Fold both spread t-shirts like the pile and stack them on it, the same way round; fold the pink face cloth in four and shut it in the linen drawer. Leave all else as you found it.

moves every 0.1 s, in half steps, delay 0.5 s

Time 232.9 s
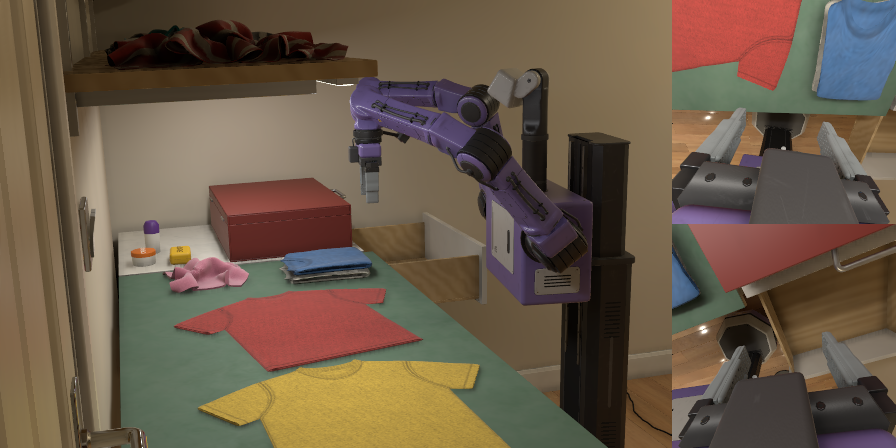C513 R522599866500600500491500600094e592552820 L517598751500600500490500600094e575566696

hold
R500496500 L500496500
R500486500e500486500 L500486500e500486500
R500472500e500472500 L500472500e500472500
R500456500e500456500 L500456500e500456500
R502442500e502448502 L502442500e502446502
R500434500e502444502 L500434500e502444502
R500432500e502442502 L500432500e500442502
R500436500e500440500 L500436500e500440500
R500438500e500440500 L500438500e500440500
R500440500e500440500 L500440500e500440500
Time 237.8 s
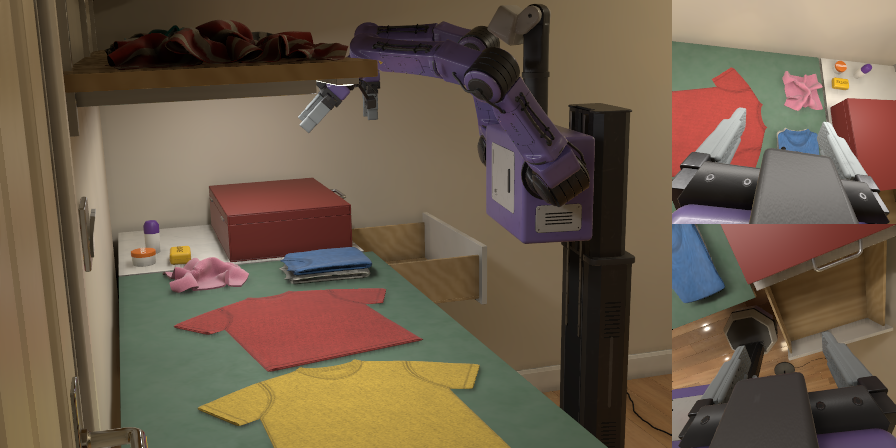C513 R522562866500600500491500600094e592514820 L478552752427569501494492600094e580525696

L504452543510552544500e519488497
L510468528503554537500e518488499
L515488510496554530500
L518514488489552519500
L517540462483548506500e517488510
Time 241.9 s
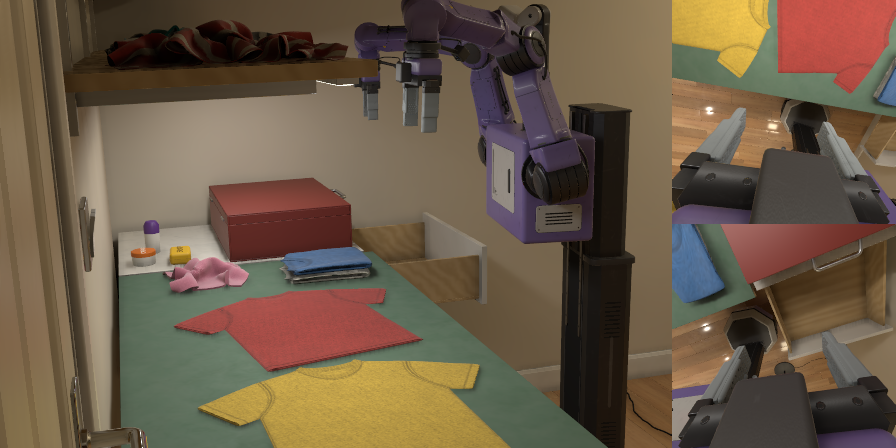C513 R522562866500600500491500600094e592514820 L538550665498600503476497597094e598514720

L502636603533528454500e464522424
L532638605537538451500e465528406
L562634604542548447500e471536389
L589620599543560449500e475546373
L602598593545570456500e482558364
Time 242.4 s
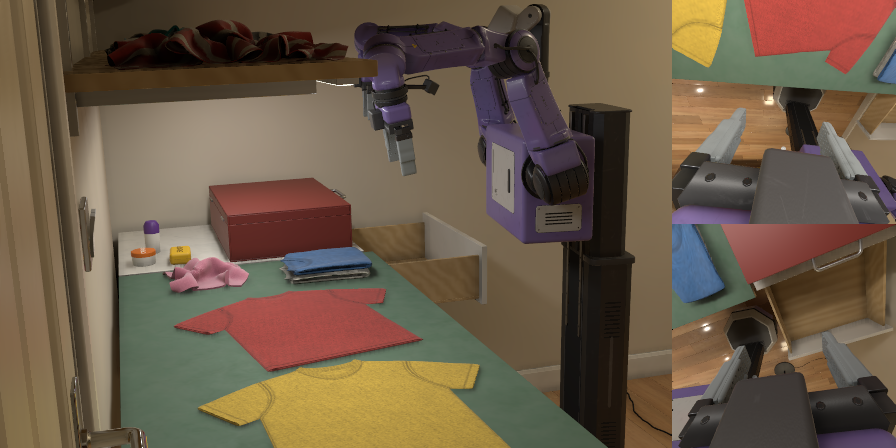C513 R522562866500600500491500600094e592514820 L531573679521596518484485597094e591516711

L606572583545576468500e493570362
L601548571543580484500e503580365
L589528555540578500500e514588369
L575512539536574515500e523592376
L559502524532568529500e532598385
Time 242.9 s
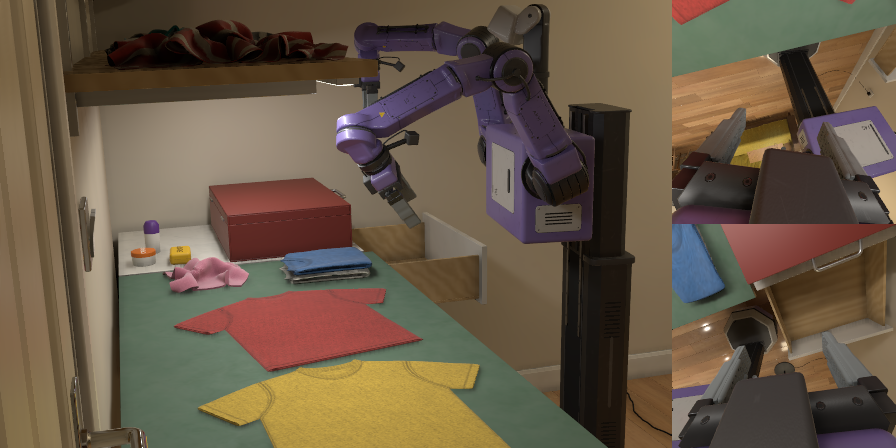C513 R522562866500600500491500600094e592514820 L540597697557577528503464593094e586521695

L543496510526558542500e543600395
L529492498521548551500e553600406
L516488488516536559500e560596419
L505486478512526562500e564590432
L498484471507518564500e566584445
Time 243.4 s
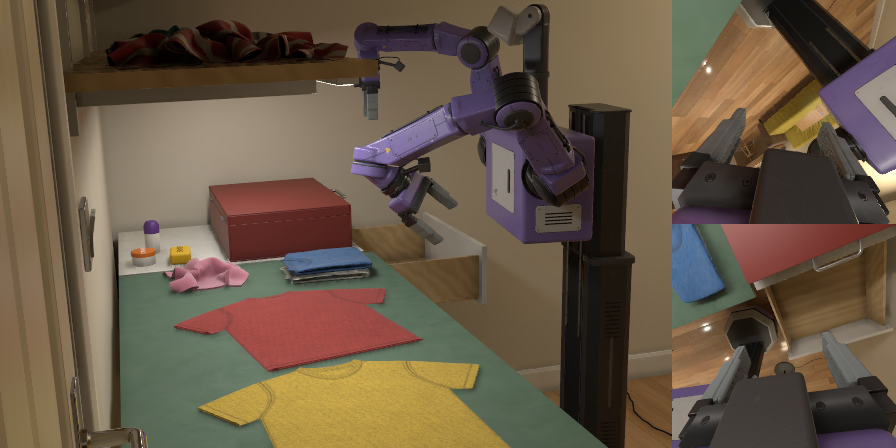C513 R522562866500600500491500600094e592514820 L560605710572569509549440564094e588540664

L493482467504510561500e567576455
L491480464500502557500e563570464
L491480464497498550500e560558472
L491482466496494544500e551550481
L492484471495494536500
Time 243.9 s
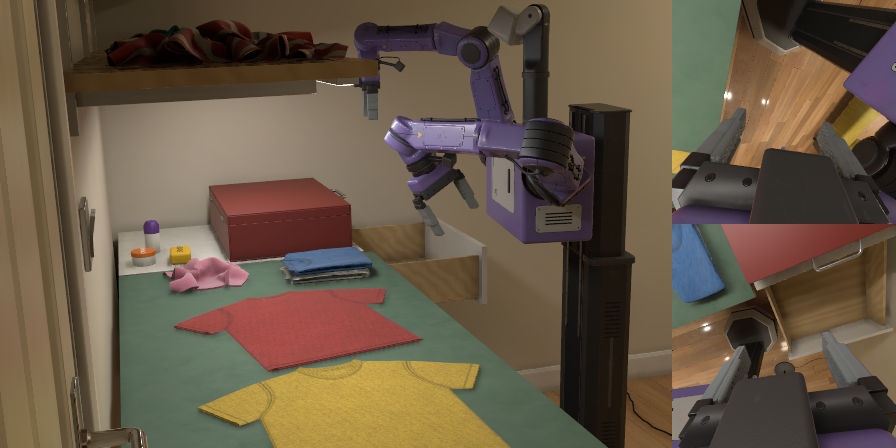C513 R522562866500600500491500600094e592514820 L563604709546589502581457541094e596556650

L495486475496494528500
L496490483498494518500
L499494490499496510500
hold
hold
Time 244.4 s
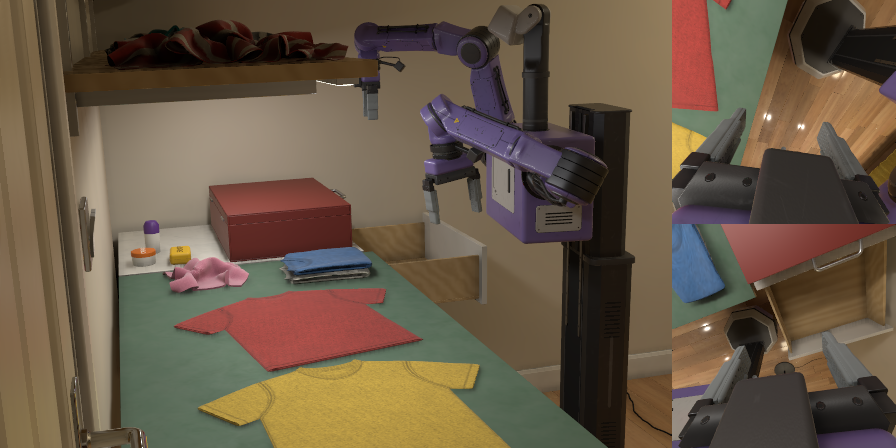C513 R522562866500600500491500600094e592514820 L561600701508600501591492540094e611571642

hold
hold
R500510498499502496500
R505530497497506490500e494498515
R507562493495512479500e487496533
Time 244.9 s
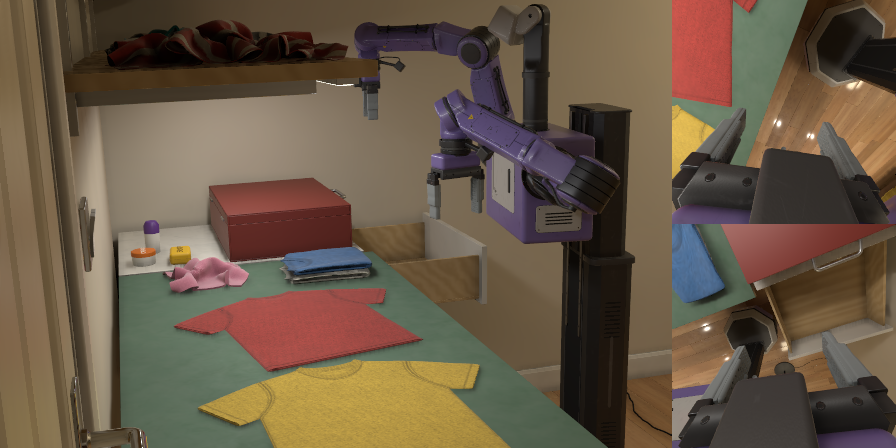C513 R522562866500600500491500600094e592514820 L561598699500600500590500543094e614573641

R514592488493516467500e483496552
R523618479494520457500e474498571
R533638466497520449500e470500587
R541646451501518446500e466506602
R549644438507512448500e464514614
R555634427515506454500e465524624
R554616419519500466500e468534631
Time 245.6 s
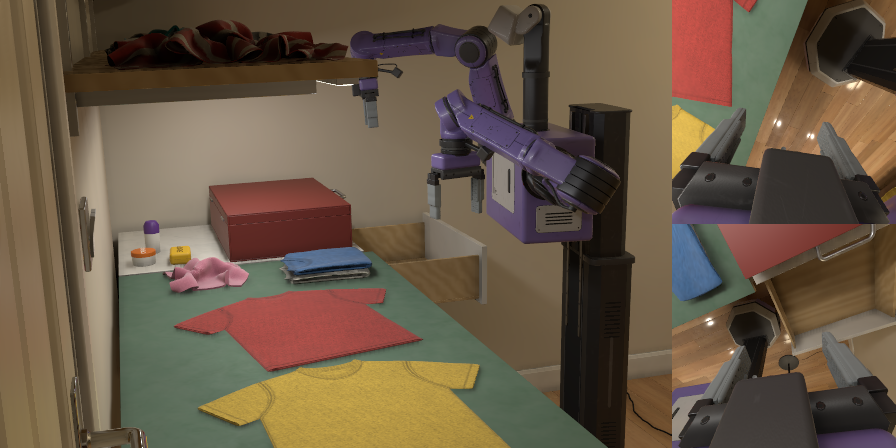C513 R523570865509600497497503600094e590514824 L561598699500600500590500543094e614573641

R547596412523494483500e473544636
R535572408522492501500e479554634
R519550406517494521500e486564631 L500500500
R504526410513500536500e493570624
R492506414505506549500e500574615
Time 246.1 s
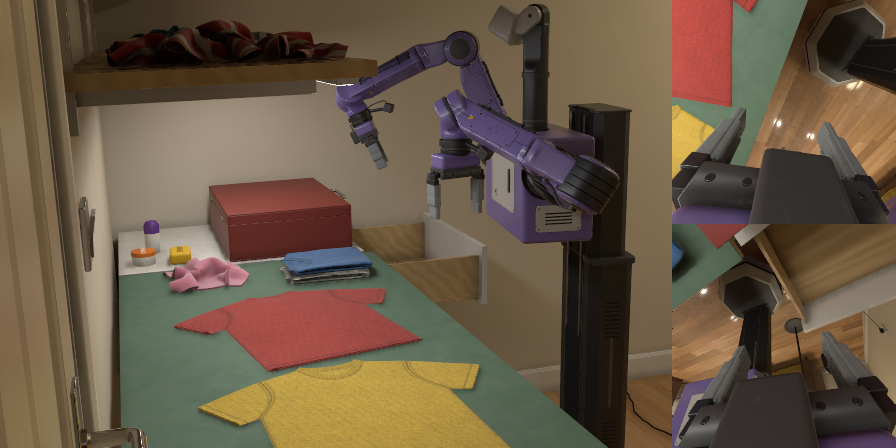C513 R531598855543590496509501600094e583515843 L561598699500600500590500543094e614573641

R482488423498512556500e506574602
R475474432492518557500e510570588
R473466444487520553500e512564574
R476464456486520544500e512556558
R480468469487518535500e510544544
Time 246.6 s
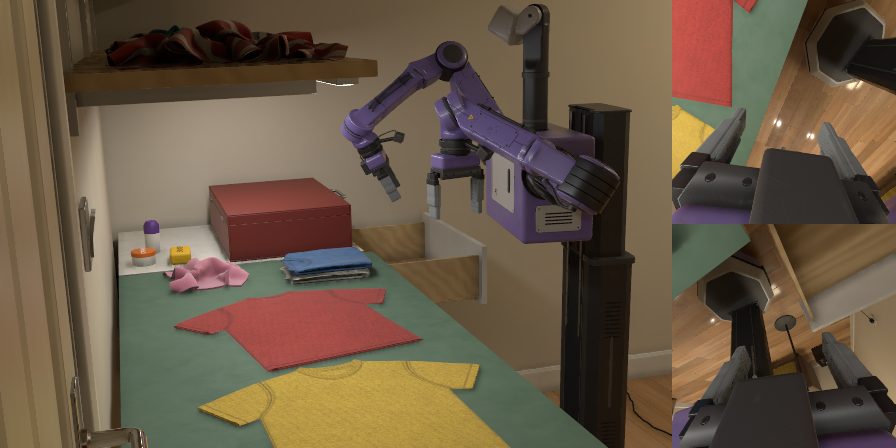C513 R538613836541590511506485599094e579529873 L561598699500600500590500543094e614573641

R486478482491512523500e508530529
hold
R497494495497502506500
hold
hold
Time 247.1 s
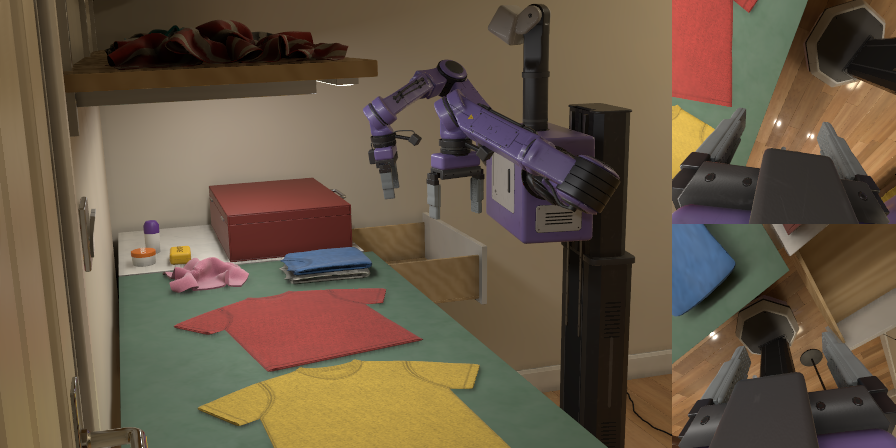C513 R534609824510599504520494598094e580539886 L561598699500600500590500543094e614573641

hold
hold
B500500505
B500500512
B500500522
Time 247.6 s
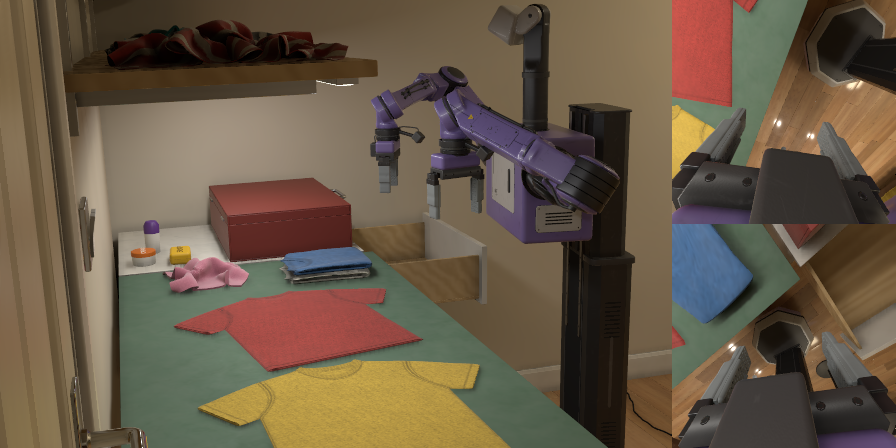C513 R532606822500600500525500597094e581542889 L561598699500600500590500543094e614573641

R500500498 B500500531
L502500498 B500500540
B500500548
B500500555
R500500498 B500500562
B500500568
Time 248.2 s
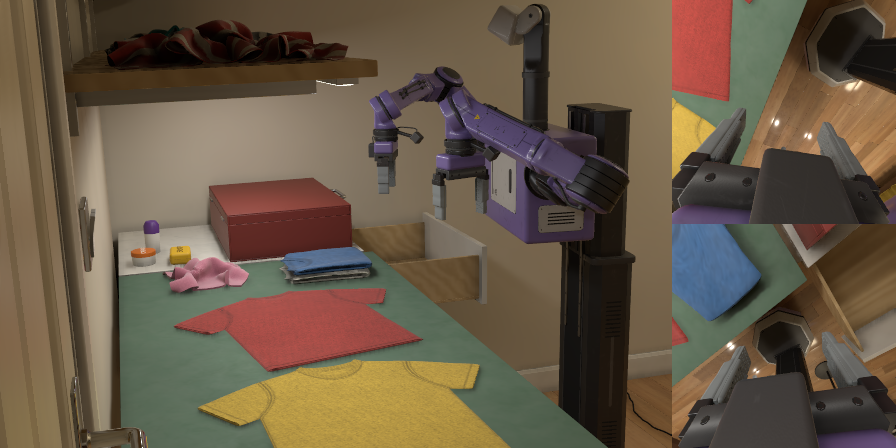C513 R530606818500600500521500598094e578542888 L564598696500600500588500547094e618573641

B500500573
L502500498 B500500577
B500500580
B500500582
B500500583
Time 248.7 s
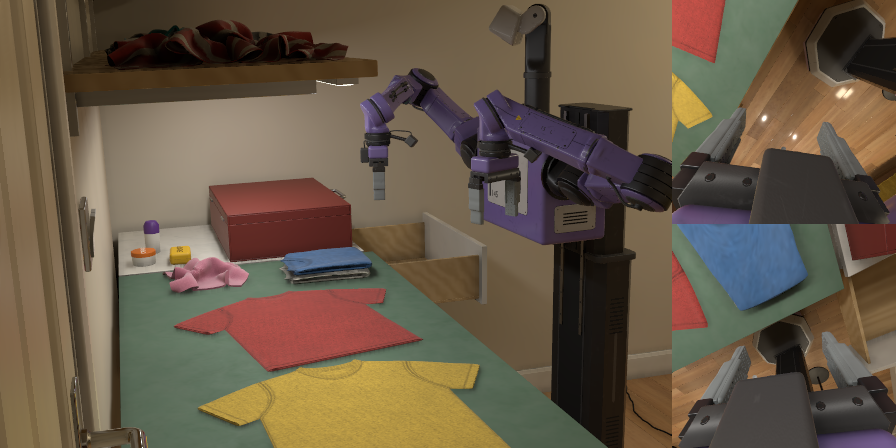C513 R524606797500600500501500600094e558542876 L582598684500600500577500563094e644573640

B500500584
B500500583
B500500581
B500500578
R500500500 B500500575
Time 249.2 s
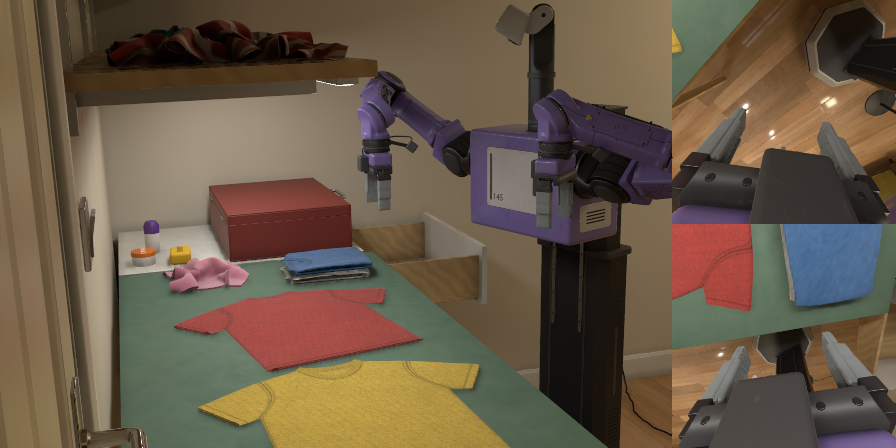C513 R523606761500600500469500595094e528542844 L614598673500600500553500585094e690573653

B500500570
B500500564
B500500557
L498500500 B500500550
B500500542
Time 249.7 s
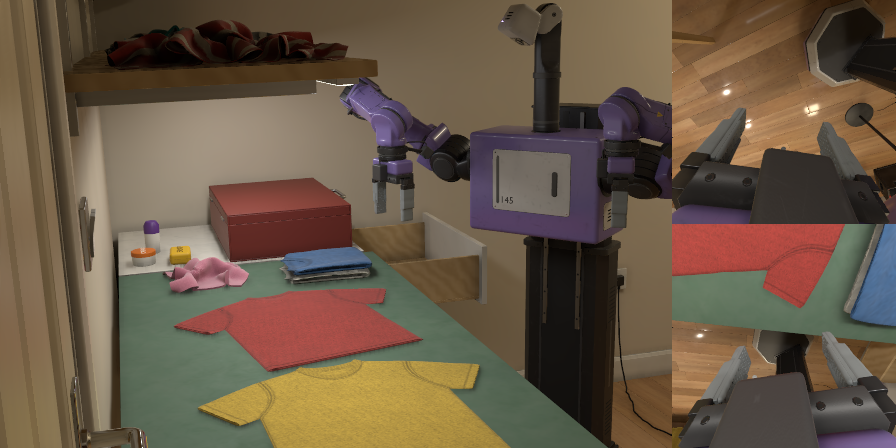C513 R531606732500600500445500584094e515542817 L642598672500600500529500596094e717573670

R498500502 B500500533
B500500525
B500500516
R498500502 L496498499 B501500507
B506500501
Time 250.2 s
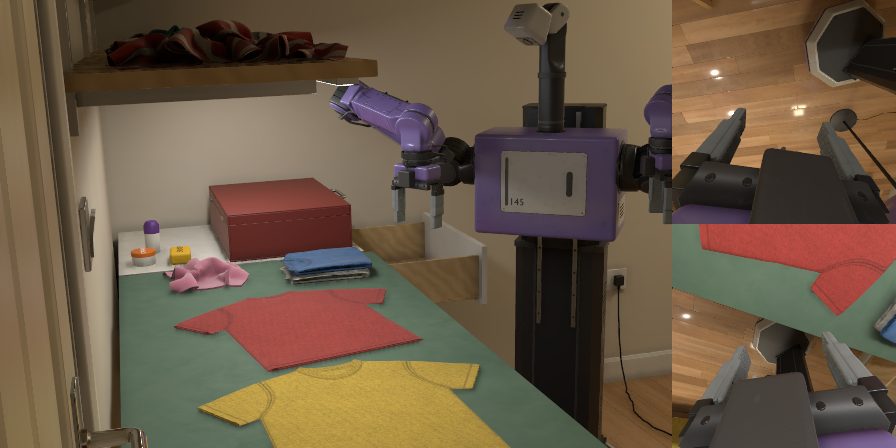C513 R544606710500600500427500569094e508542786 L665598677500600500506500600094e742573696

B517500500
B531500500
B544500500
L497504492 B554500500
R499502496 B560500500
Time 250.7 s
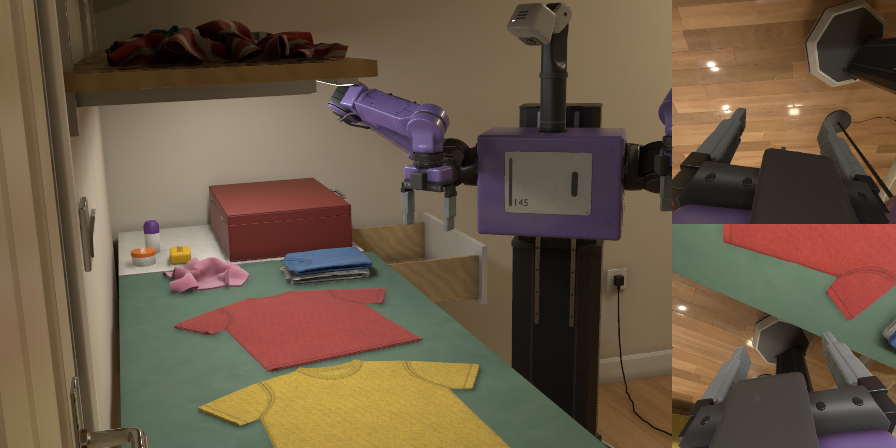C513 R547606706500600500424500565094e508542779 L670598678500600500501500600094e746573701

B562500500
B562500500
B559500500
B552500500
B541500500
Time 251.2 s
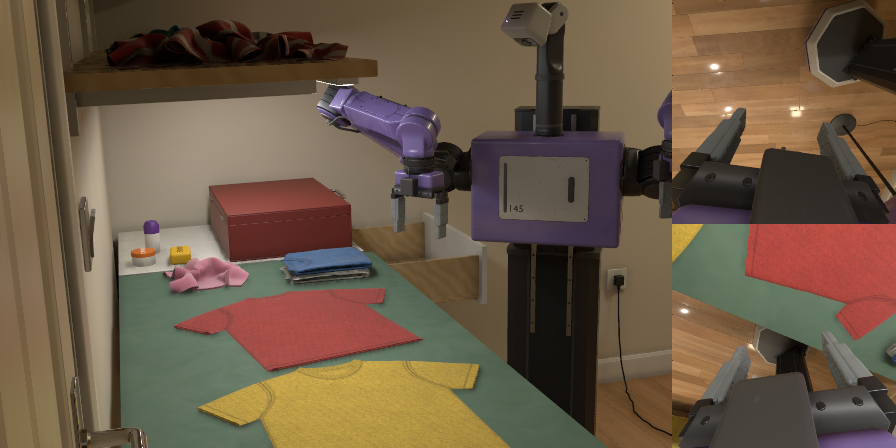C513 R538606683500600500424500565094e499542756 L661598655500600500501500600094e737573678

B529500500
B515500500
B504500497
L503498506 B499500488
B499500476
